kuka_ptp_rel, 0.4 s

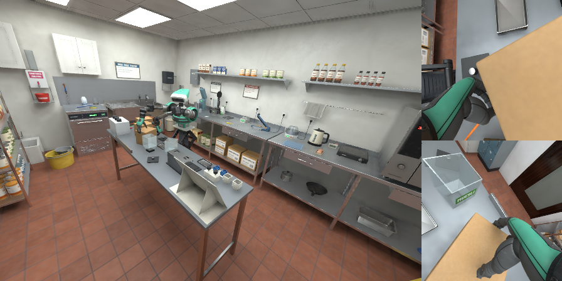R joints 100 19 -86 66 -99 81 -146, 596 -40 1037, -30 -7 -95, 92 23 -31, 96, tips 15 -6 125, 24 108 123, 6 108 124, -10 40 66, -21 39 60. L joints 114 7 -118 97 -71 64 17, 414 -82 915, 25 -53 -81, 37 -72 58, 1, tips 14 -36 124, 28 -55 125, 6 -50 125, -10 -42 56, -22 -41 52. Torso joints 272. Base. Camera 1564 1535 1679, -77 -50 -38, -57 81 9

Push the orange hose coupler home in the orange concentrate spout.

R: PTP_REL {A1 0.50, A2 0.42, A3 0.20, A4 0.90, A5 0.06, A6 0.41, A7 0.45}
R: GRIP(84.2)
R: SET_index({index_x 0.2, index_y -6.0, index_z 0.8})
R: SET_middle({middle_x -0.9, middle_y -6.7, middle_z 0.4})
L: PTP_REL {A1 0.83, A2 0.16, A3 -0.04, A4 0.22, A5 0.51, A6 0.05, A7 -0.21}
L: GRIP(0.0)
L: SET_middle({middle_x 0.3, middle_y 1.2, middle_z -0.2})
L: SET_ring({ring_x -1.0, ring_y -1.8, ring_z -0.4})
L: SET_little({little_x -0.6, little_y -0.6, little_z -1.7})
SET_torso({t1 -3.0})
SET_base({forward 0.3, left 0.0, turn_left 0.01})
